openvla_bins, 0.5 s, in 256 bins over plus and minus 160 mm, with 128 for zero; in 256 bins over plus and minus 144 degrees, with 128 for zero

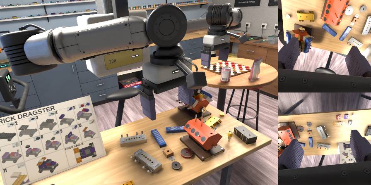R 66 27 425, 8 90 43, -85 29 -43, 94. L 309 -133 757, 8 90 43, -85 29 -43, 94. Base. Camera 645, -8 -90 -43

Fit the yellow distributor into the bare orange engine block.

128 128 128 128 128 128 255 128 128 128 128 128 128 255 134 127 128
